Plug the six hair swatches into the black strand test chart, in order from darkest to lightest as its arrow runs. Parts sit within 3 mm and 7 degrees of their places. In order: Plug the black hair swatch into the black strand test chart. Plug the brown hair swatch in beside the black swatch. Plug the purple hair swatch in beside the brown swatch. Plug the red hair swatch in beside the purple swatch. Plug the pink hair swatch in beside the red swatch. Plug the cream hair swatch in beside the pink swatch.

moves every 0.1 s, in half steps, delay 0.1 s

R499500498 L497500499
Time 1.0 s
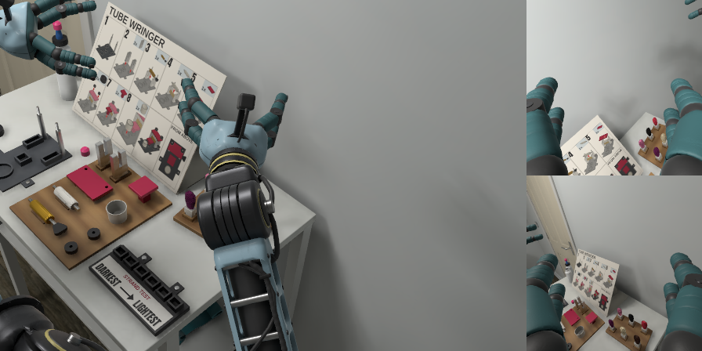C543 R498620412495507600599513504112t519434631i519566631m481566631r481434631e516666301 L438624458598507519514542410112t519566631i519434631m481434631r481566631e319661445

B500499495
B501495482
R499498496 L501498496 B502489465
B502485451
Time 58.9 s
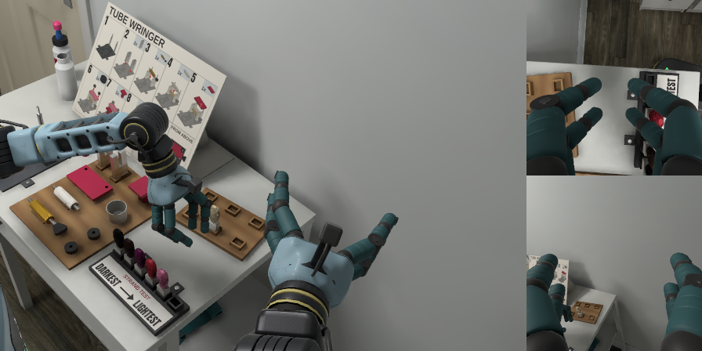C543 R528620364530507595594513470112t519434631i519566631m481566631r481434631e508666253 L482707430537588471437501422026t519521631i519479632m481479631r481521631e390685449

L551512605493488492500e539500496
L544516591494490494500
L530520566
L517520541501496496500
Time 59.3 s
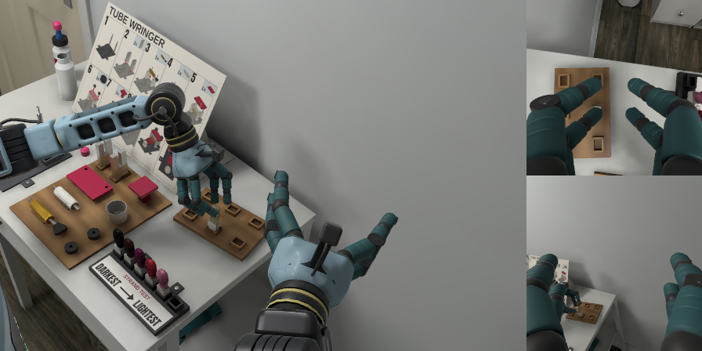C543 R528620364530507595594513470112t519434631i519566631m481566631r481434631e508666253 L492709448543584468442499418026t519521631i519479632m481479631r481521631e397684449

L508514518
hold
hold
L498500501500498500500
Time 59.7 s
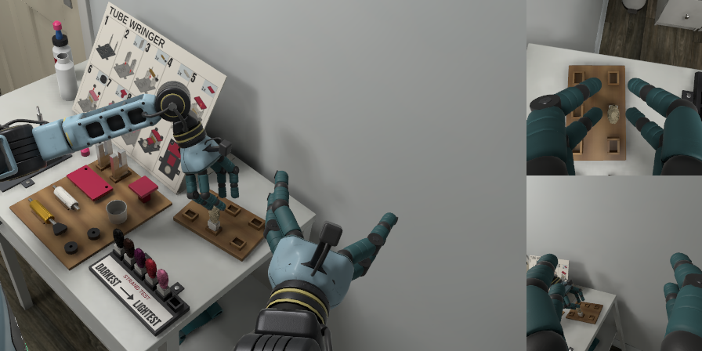C543 R528620364530507595594513470112t519434631i519566631m481566631r481434631e507666253 L495712454545584469443500418026t519521631i519479632m481479631r481521631e399684448

L498498501
hold
L497500499
L497512499
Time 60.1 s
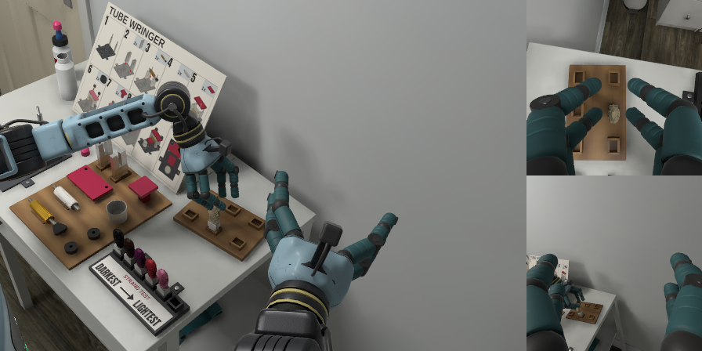C543 R528620364530507595594513470112t519434631i519566631m481566631r481434631e507666253 L495712454545584469444500417026t519521631i519479632m481479631r481521631e399684448

L496526499
L496546501
L496562501
L497570499
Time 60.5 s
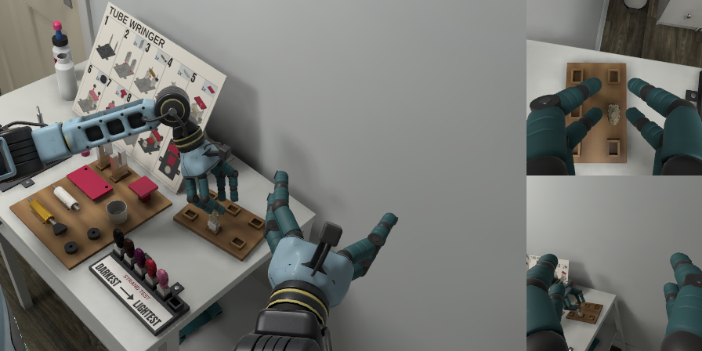C543 R528620364529507595594513470112t519434631i519566631m481566631r481434631e507666253 L494716454545584469444500417026t519521631i519479632m481479631r481521631e398685448

L497566499
L497552499
L497534499
L497516499
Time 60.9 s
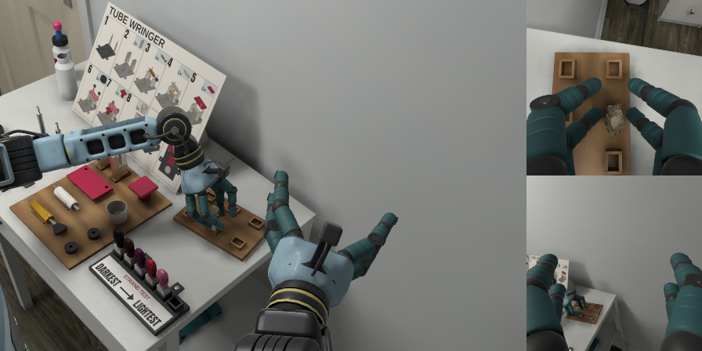C543 R528620364529507595594513470112t519434631i519566631m481566631r481434631e507666253 L494728454545584469444499417026t519521631i519479632m481479631r481521631e397688446

hold
hold
Lt500494500i500506500m500505500r500495500
hold
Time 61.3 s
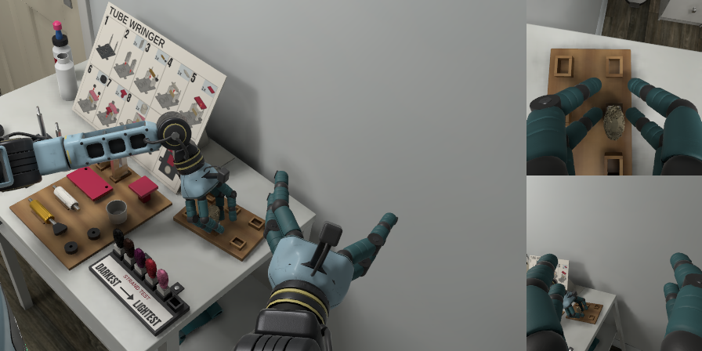C543 R528620364530507595594513470112t519434631i519566631m481566631r481434631e507666253 L494730454545584469444500417026t519521631i519479632m481479631r481521631e397689445

Lt500494500i500506500m500505500r500495500
Lt500494500i500506500m500505500r500495500
Lt500494500i500506500m500505500r500495500
Lt500494500i500506500m500505500r500495500
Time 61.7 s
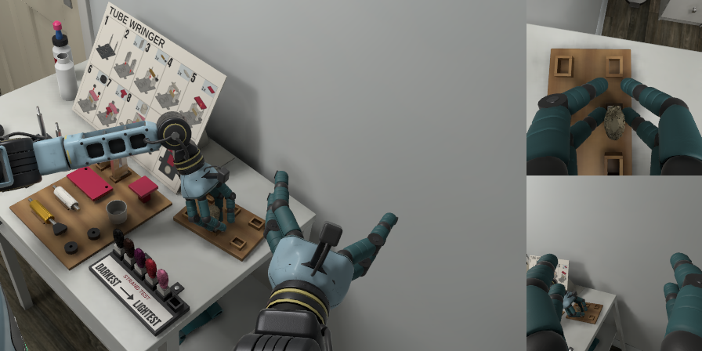C543 R528620364529507595594513470112t519434631i519566631m481566631r481434631e507666253 L494730454545584469444500417010t519513631i519487632m481485631r481515631e397689445

Lt500494500i500506500m500499500r500500499
Lt500494499i500506499m500499499r500500499
Lt500498499i500505498m500507498r500493498
Lt500496497i500509495m500513496r500487496
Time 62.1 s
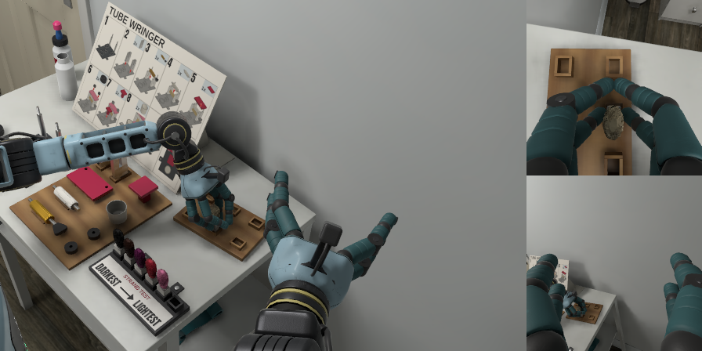C543 R528620364529507595594513470112t519434631i519566631m481566631r481434631e507666253 L494730454545584469444500417000t519506631i519493632m481484631r481515631e397689445

Lt500499498i500504497m500507498r500493498
Lt500499499i500503498
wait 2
L497486499m500507498
L497470497
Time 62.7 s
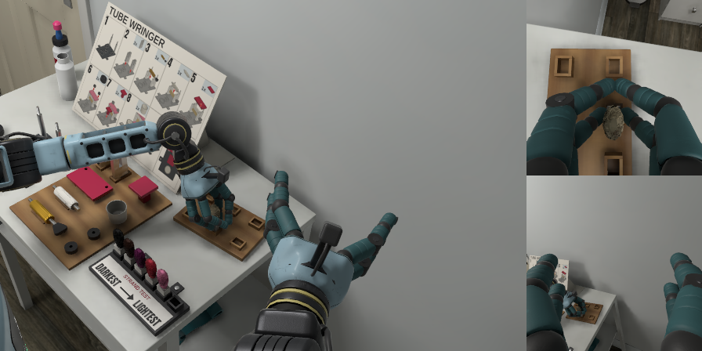C543 R528620364529507595594513470112t519434631i519566631m481566631r481434631e507666253 L494730454545584469444500417000t519507630i519494630m481486631r481514631e397689445

L492454482
L487446460500502500500
L477446430500506500500e477504501
L470452407500508500500
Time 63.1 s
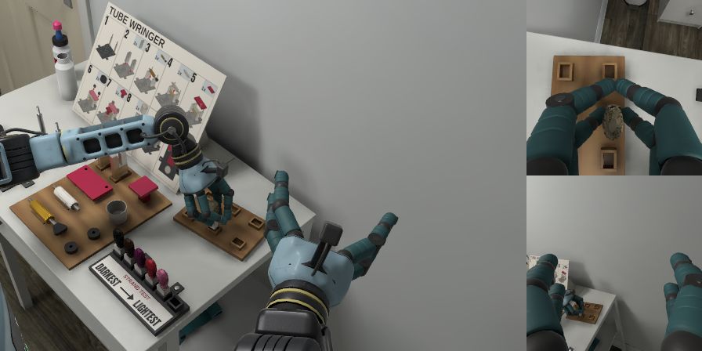C543 R528620364529507595594513470112t519434631i519566631m481566631r481434631e507666253 L493723451545584469444500417000t519507630i519494630m481486632r481514631e396687446

L465458393500510500500
L462462388499512498500
L462464388497512499500
L462466388497512499500
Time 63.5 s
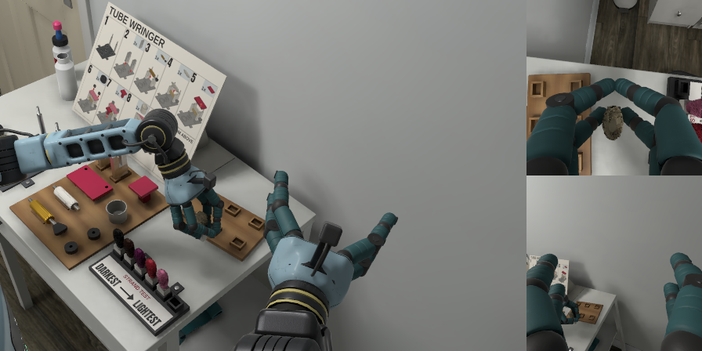C543 R528620364529507595594513470112t519434631i519566631m481566631r481434631e508666253 L488715434544584468440501420000t519507630i519494630m481486632r481514631e390688446

L465470392498512501500
L467478397498510501500e498514488
L472504412498510501500
L477534430
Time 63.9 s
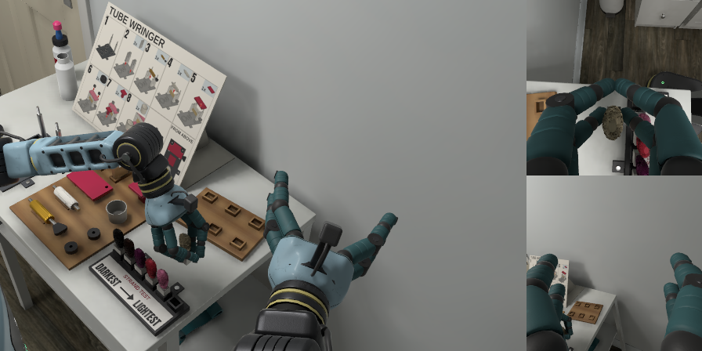C543 R528620364529507595594513470112t519434631i519566631m481566631r481434631e508666253 L482710415542584465435501424000t519507630i519494630m481486632r481514631e387689445

L483562453498506501500
L489574474
L494564489
L497546497
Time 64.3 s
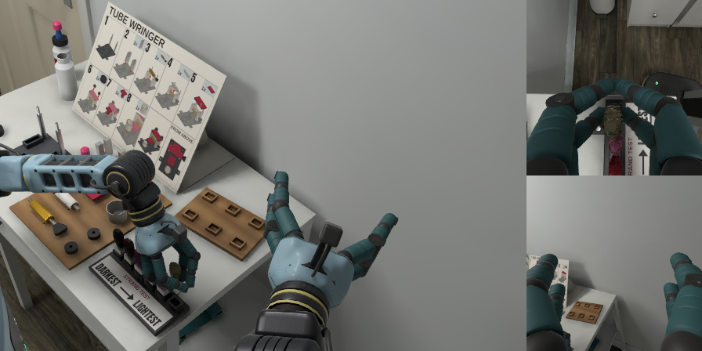C543 R528620364529507595594513470112t519434631i519566631m481566631r481434631e508666253 L479719405541583463432501426000t519507630i519494630m481486632r481514631e384693442

hold
L496510501
hold
L497500499
